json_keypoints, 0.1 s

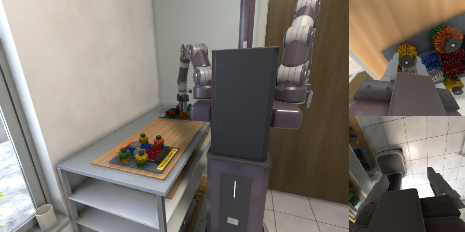R 307 -277 191, 0 0 -100, 0 -100 0, 94. L 423 447 86, 0 0 -100, 58 82 0, 38. Base. Camera -877 -32 494, 87 38 -31, 38 -92 -5
{"right": {"points": [306.8, -276.8, 311.0, 306.6, -219.7, 191.0, 306.6, -333.7, 191.0]}, "left": {"points": [422.4, 447.4, 206.3, 439.2, 470.4, 86.2, 405.8, 423.3, 86.4]}, "base": [0.0, 0.0, 0.000]}

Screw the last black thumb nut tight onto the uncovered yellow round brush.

{"right": {"points": [307.0, -276.9, 310.9, 306.8, -219.9, 190.9, 306.8, -333.9, 190.9]}, "left": {"points": [422.5, 447.9, 206.2, 429.0, 456.4, 86.2, 416.0, 438.0, 86.3]}, "base": [-0.1, 0.0, 0.000]}
